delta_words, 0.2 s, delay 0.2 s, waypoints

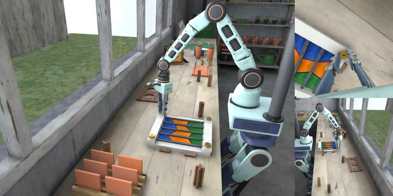R 93 641 1174, -1 100 0, -54 0 84, 25. Base. Camera 708, 0 43 90, 100 -1 0

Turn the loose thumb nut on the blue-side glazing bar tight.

R down 2 near 2 cw 29 close 7 B500500500
